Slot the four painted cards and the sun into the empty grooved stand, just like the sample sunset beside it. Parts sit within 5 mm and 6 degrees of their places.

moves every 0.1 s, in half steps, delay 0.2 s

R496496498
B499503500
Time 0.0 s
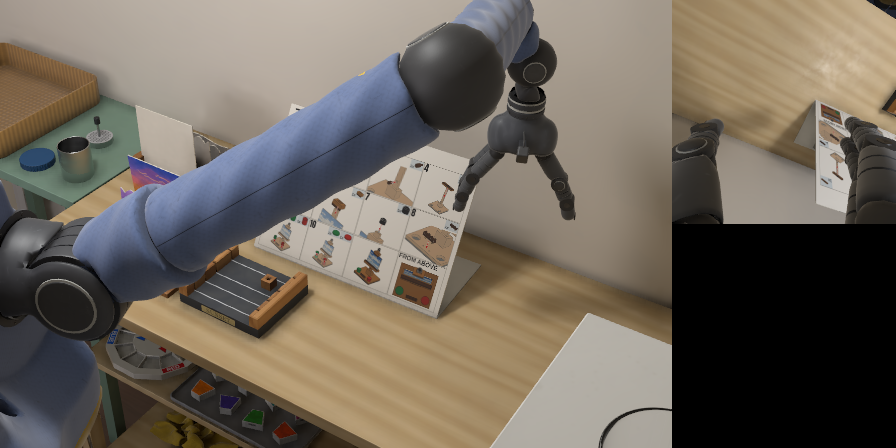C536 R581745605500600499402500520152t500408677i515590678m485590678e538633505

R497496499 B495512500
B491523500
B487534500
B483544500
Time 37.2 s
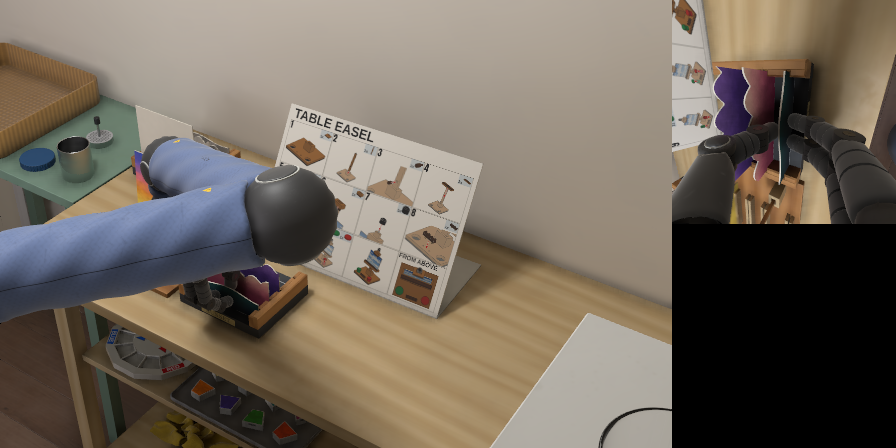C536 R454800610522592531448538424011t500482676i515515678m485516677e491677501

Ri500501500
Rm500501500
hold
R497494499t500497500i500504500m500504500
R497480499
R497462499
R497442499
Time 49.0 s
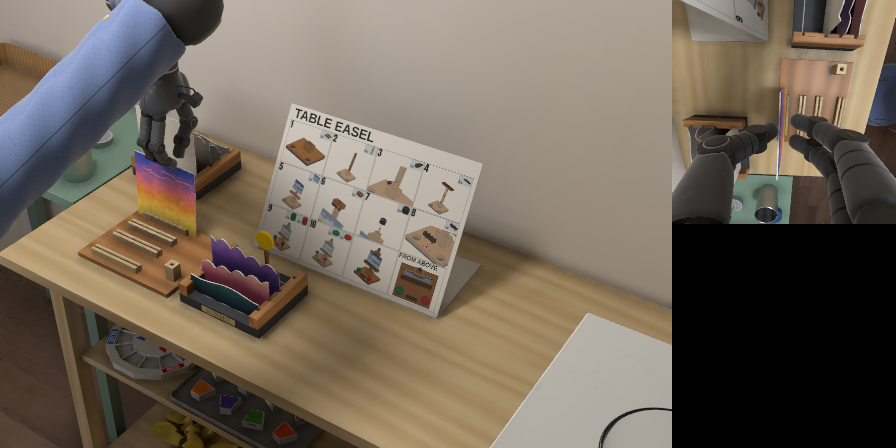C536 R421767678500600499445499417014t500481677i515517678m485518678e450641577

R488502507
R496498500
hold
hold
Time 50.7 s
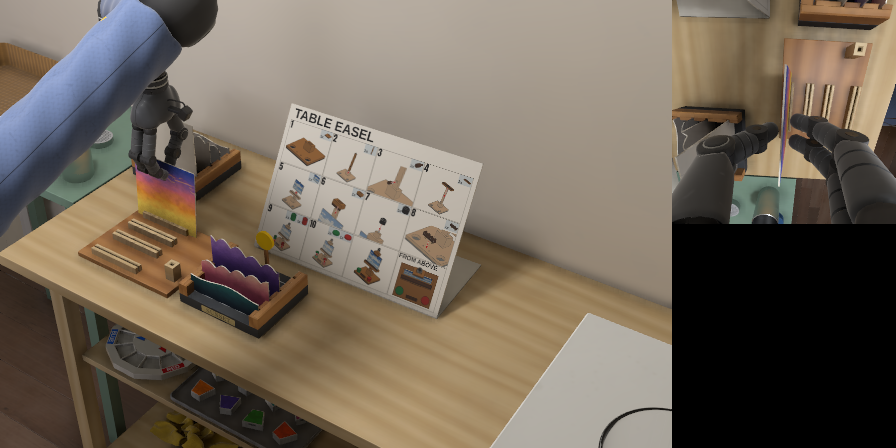C536 R417777681500600500445500417010t500483677i515516678m485516678e449646582

Rt500505500i500495500m500495500
Rt500505500i500495500m500495500
Rt500502499i500499499m500498499
Rt500504497i500497498m500496497
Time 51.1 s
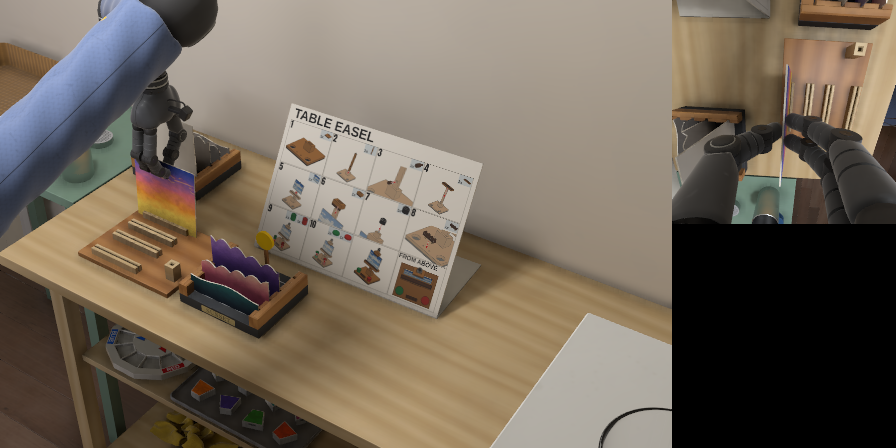C536 R417777681500600500445500417000t500488677i515510679m485510679e449646582

Rt500507496i500495497m500494497
hold
Rt500507497
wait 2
R499484498
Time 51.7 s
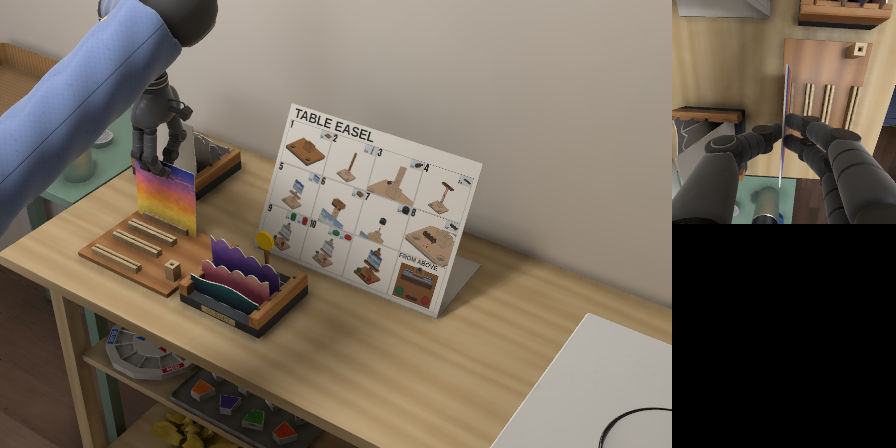C536 R417777681500600500445500417000t500489676i515510677m485510678e449646582

R499468498
R502448495
R510436485501500502500e509482474
R533438465499500503500e529488454
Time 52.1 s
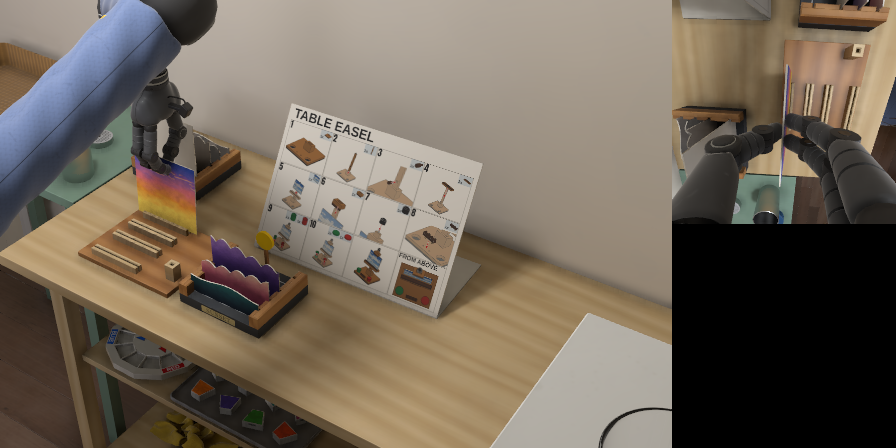C536 R417773681500600500445500417000t500489676i515510677m485509678e448643580

R556452445497500504500
R570470433498500505500
R573482429
R573492429497500504500
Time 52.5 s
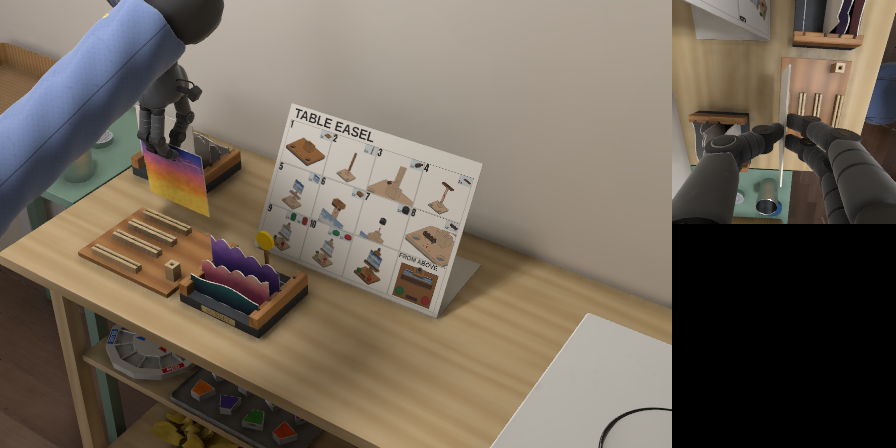C536 R427762672498600500445499417000t500489676i515510677m485509678e457640566

R571494430498498505500
R573498429498498505500e548524430
R573498429497500504500e545526433
R570498433497500504500e538524437
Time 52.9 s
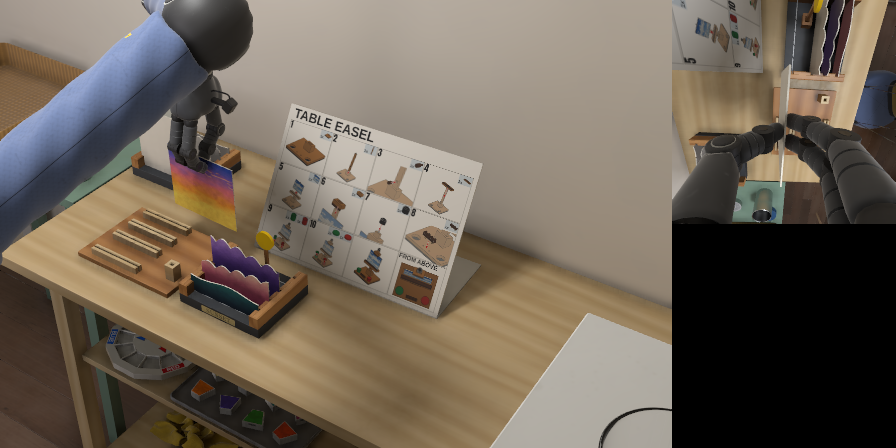C536 R443760657493600500446497416000t500489676i515510677m485509678e467642548

R566500438497500504500e532522443
R559502442e527522450
R550502451498500501500
R535504464498500501500
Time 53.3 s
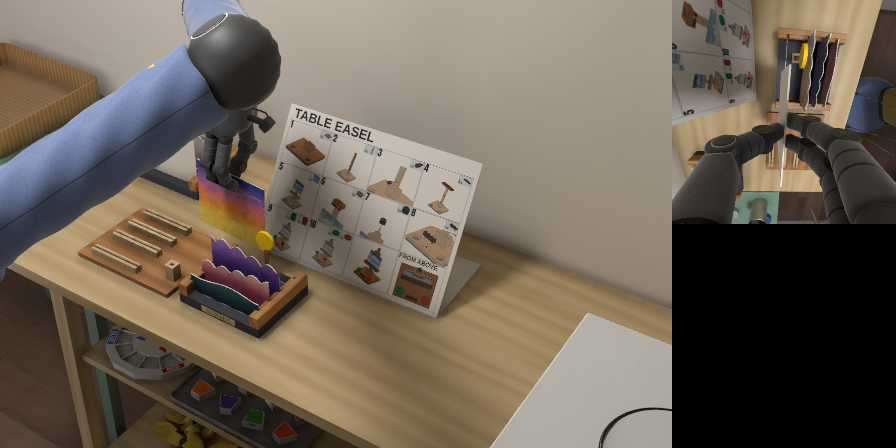C536 R459761643490599500446494416000t500489676i515510677m485509678e475647534

R521506477498500501500
R509502488
hold
hold
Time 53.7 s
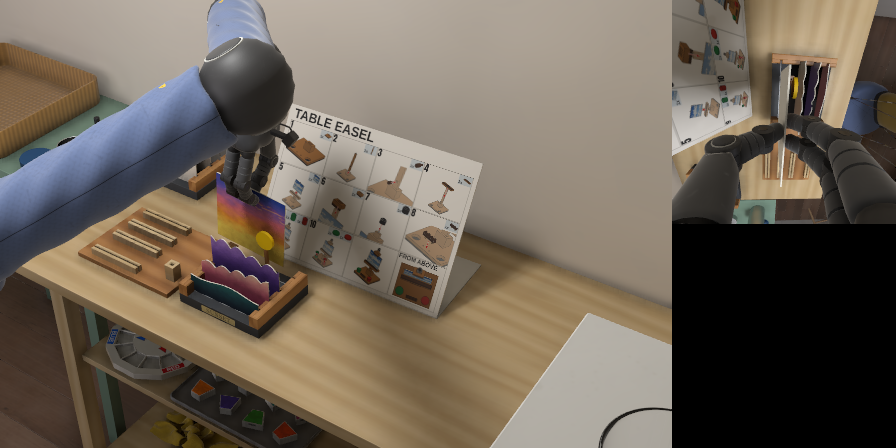C536 R467762636488599499446493416000t500489676i515510677m485509678e478649529

hold
R510498494
R522502490499500503500
R520510491
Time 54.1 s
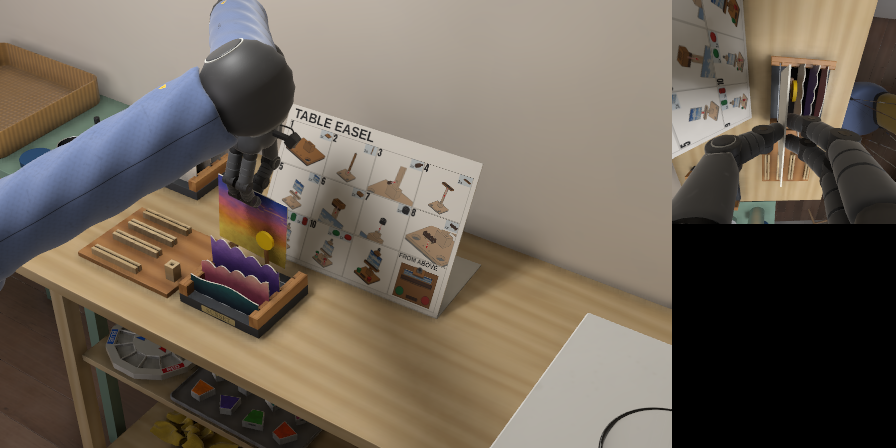C536 R467762636488599499446493416000t500489676i515510677m485509678e478649528

R512516493499498503500
R504514495
R499508498
R496506497
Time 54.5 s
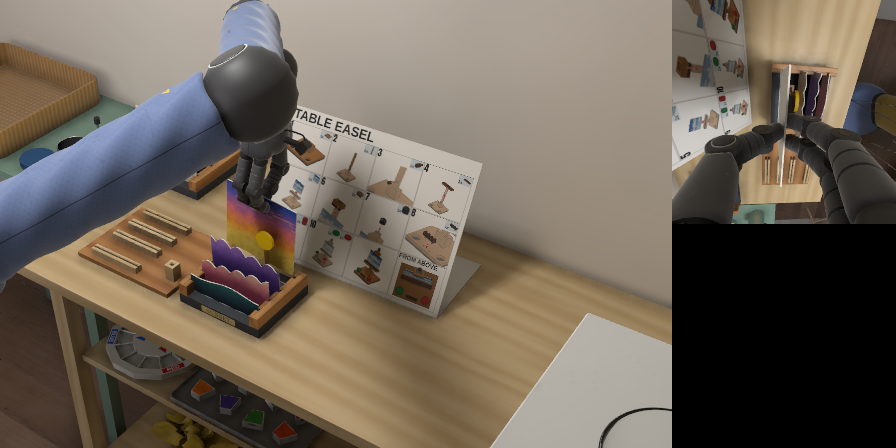C536 R471765634486599498447491416000t500489676i515510677m485509678e479651528

R498504497
R500504496501500497500
R501502497500500496500
R496502500497500495500
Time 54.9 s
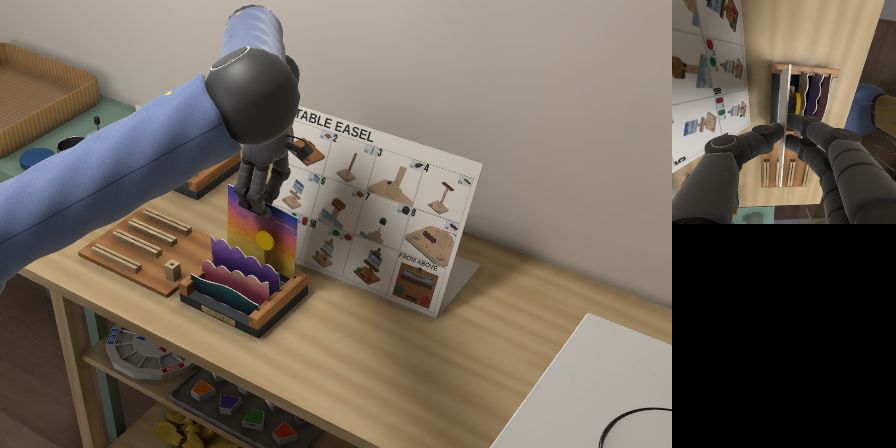C536 R471767634486599498447491416000t500489676i515510677m485509678e479652528

R489502504494500494500
R487502505496500493500
R487500505496500493500
R488502502496500493500
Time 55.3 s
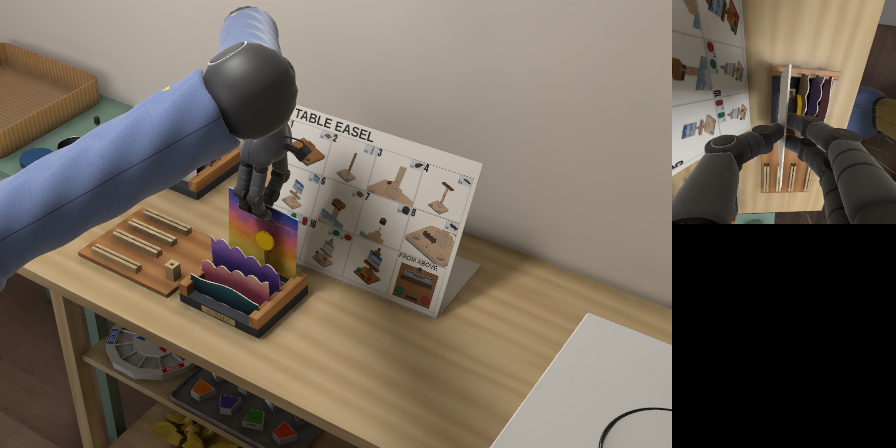C536 R471769635490599495446491416000t500489676i515510677m485509678e477650532

R490504503
R494508501
R497510499
R498510497
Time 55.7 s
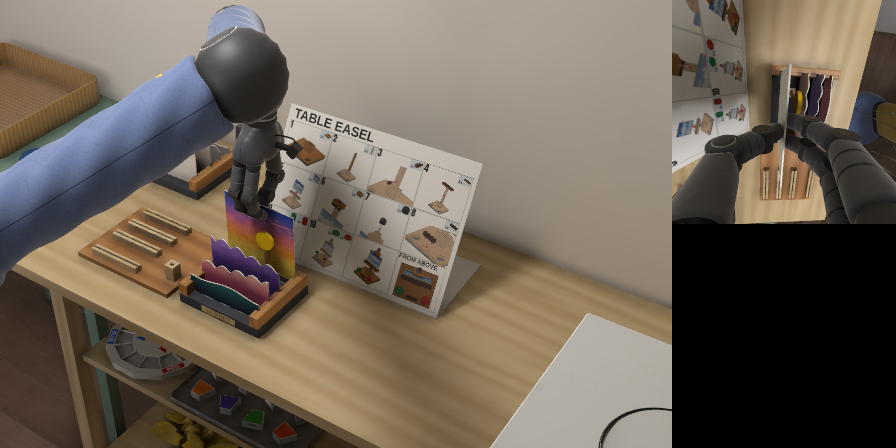C536 R469770636494600493446491416000t500489676i515510677m485509678e476649536

R496508497
R497506499
R497504499
hold
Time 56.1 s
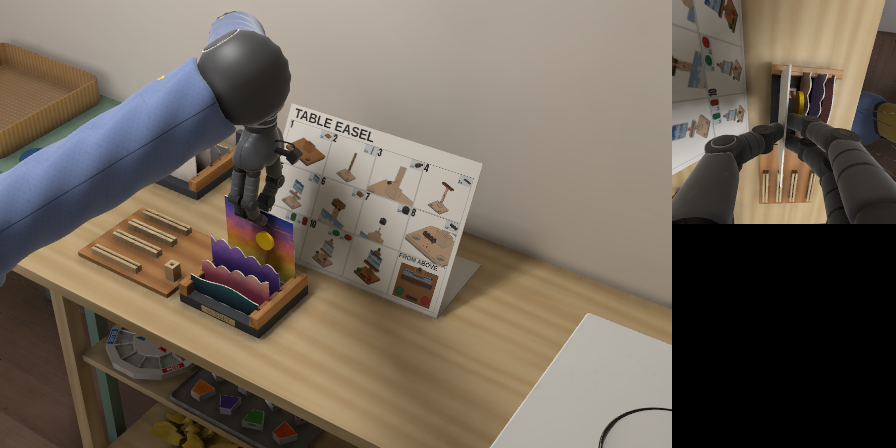C536 R469773636494600493446491416000t500489676i515510677m485509678e476650536

Rt500506498m500494498
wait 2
Rt500503499i500498500m500497499
Rt500500499i500499500m500500499
Rt500498500i500501500m500502500
Rt500497500i500503500m500503500
Rt500496500i500504500m500504500
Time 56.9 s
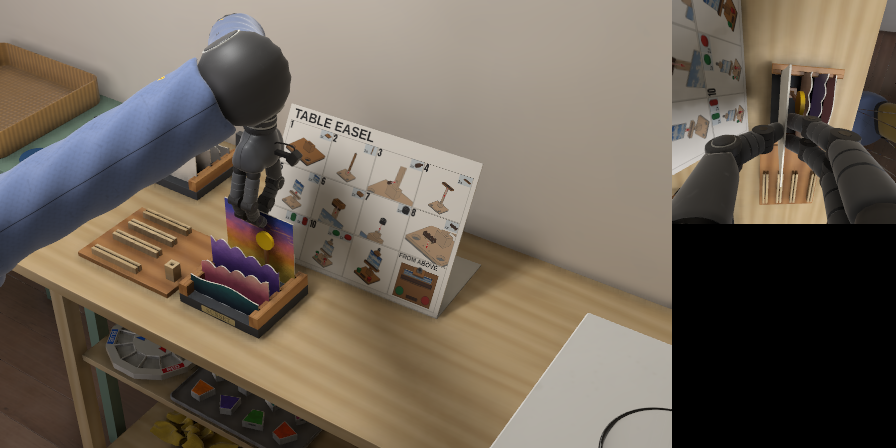C536 R469774636494600493446491416000t500488676i515510678m485510678e476650536

Rt500495500i500505500m500506500
hold
Ri500503500
hold
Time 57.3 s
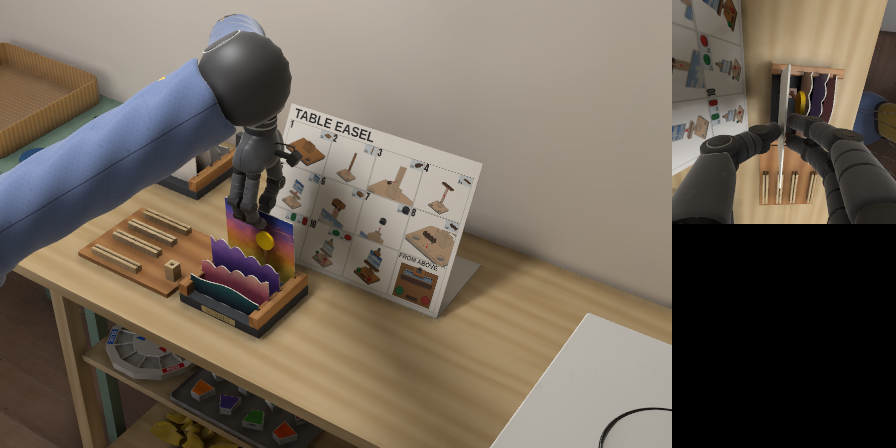C536 R469774636494600493446491416009t500483676i515515678m485515678e476650536

hold
hold
hold
R497482499t500491500i500508500m500508500
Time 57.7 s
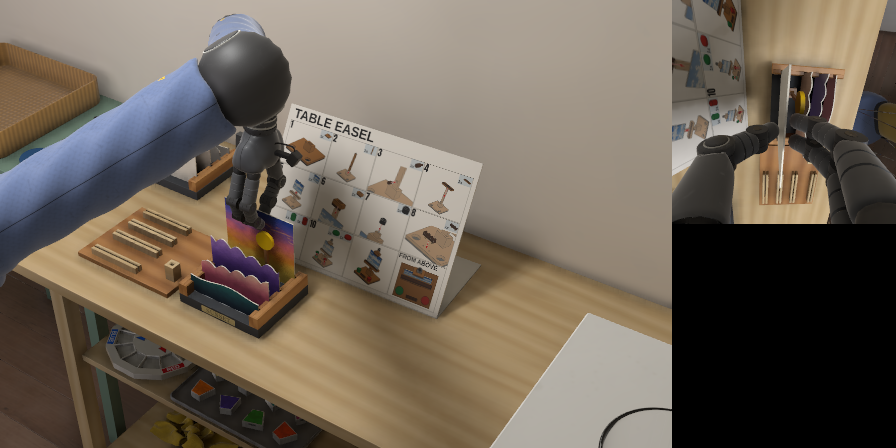C536 R469774636494600493446491416012t500482676i515517678m485517678e476650536

R496466497t500486500i500514500m500513500
R495448496m500512500e496490493
R493436492e484470493
R488430484e474450487
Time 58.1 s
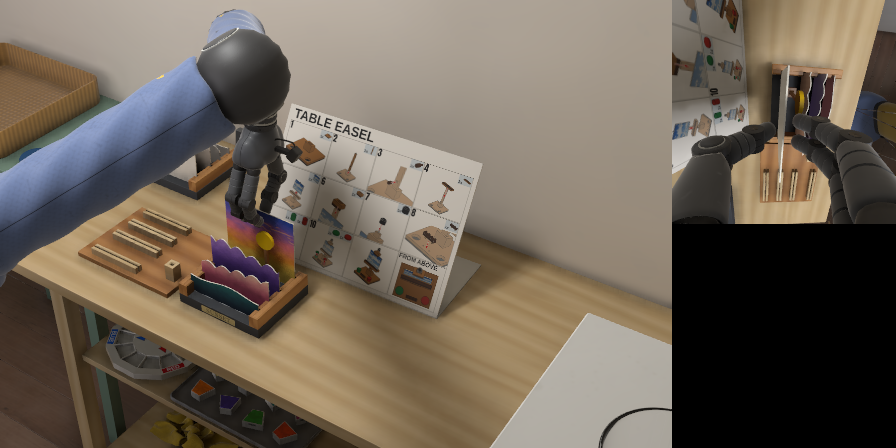C536 R469769636494600494446491416031t500472676i515526678m485526678e475648535

R480426477e477450479
R478436473e478456478
R484448475e474456482
R487460482e480468488
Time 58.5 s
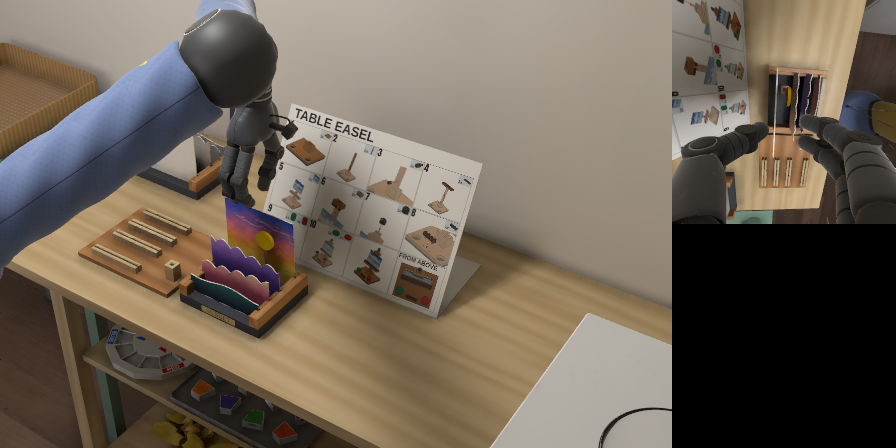C536 R466755632494600494446492416040t500468676i515531678m485530678e470637529

R490472487e492486493
R493486492e498496501
hold
hold
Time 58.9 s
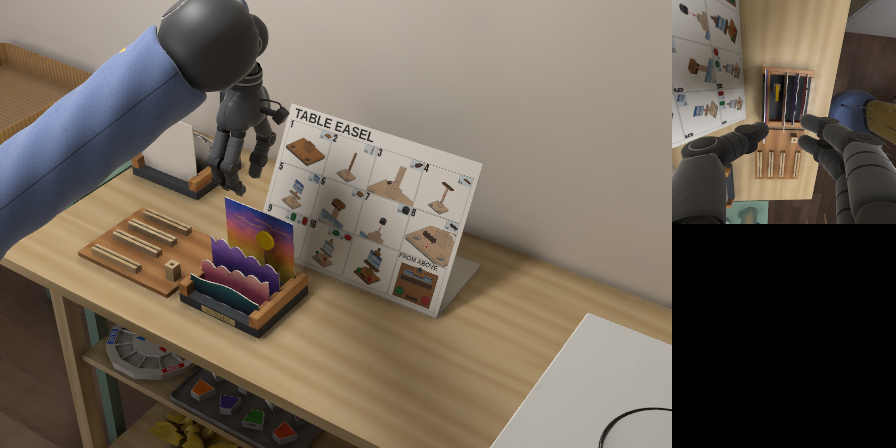C536 R464748629494600494446492416040t500468676i515531678m485531678e467632526

hold
hold
hold
hold
R496494497
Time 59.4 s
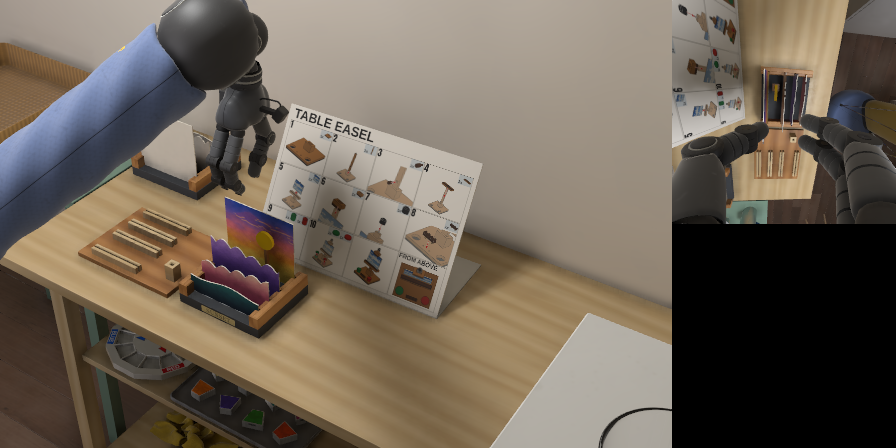C536 R464748629494600493446491416040t500468676i515531678m485531678e467632526

hold
hold
R497498499
hold
hold
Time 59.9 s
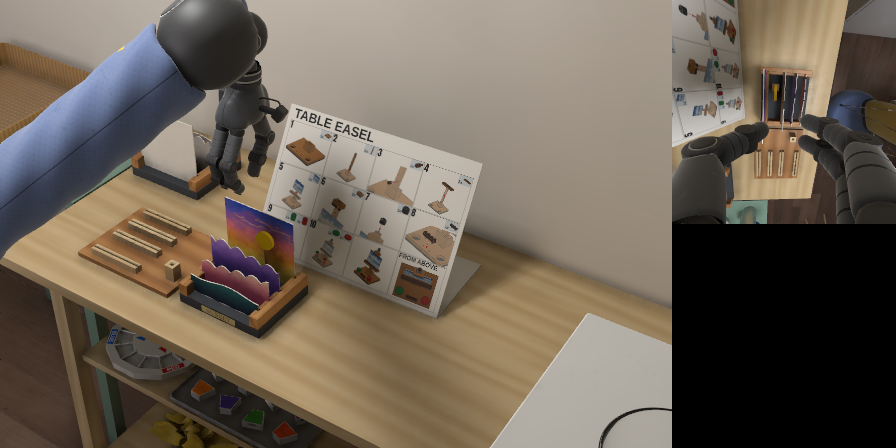C536 R464747629494600493446491416040t500468676i515531678m485531678e467631526

hold
hold
hold
hold
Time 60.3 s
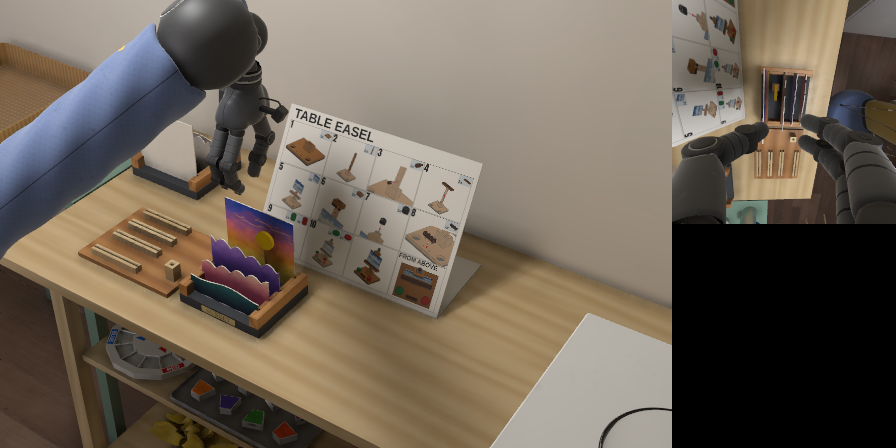C536 R464747629494600493446491416040t500468676i515531678m485531678e467631526

hold
hold
hold
hold
